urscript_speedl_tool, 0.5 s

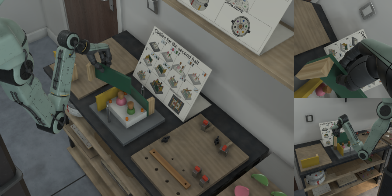R -201 1182 1309, 30 94 -16, 53 -2 85, 6, tips 20 44 149, 31 68 150, 8 68 150, -13 51 67. Camera 1434, 0 73 69, 100 0 0

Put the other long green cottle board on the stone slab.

speedl(in_tool([-0.126, -0.113, 0.055, 0.14, -0.01, 0.56]), a=5)
rq_move(255)
set_thumb([0.000, 0.000, 0.000])
set_index([0.000, 0.000, 0.000])
set_middle([0.000, 0.000, 0.000])
set_ring([0.000, 0.000, 0.000])
